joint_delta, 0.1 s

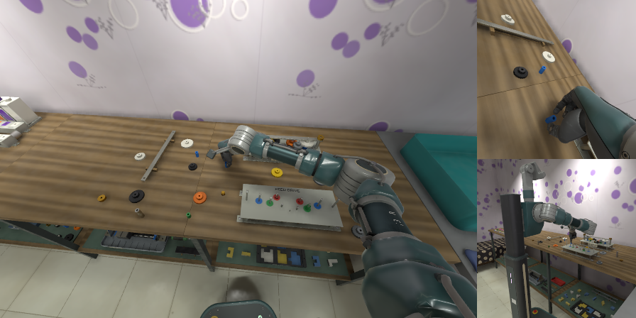R joints 65 28 -79 87 46 -57 39, 622 7 32, 0 1 -100, 90 43 0, 10, tips 15 29 124, 15 65 126, 7 43 74, -10 40 66, -21 39 60. Torso joints 673. Base. Camera 133 -8 593, 67 -5 -75, -7 -100 0

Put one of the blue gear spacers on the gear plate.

R496500499498496504501493t500505500i501495500m500500500r500500499l500500500
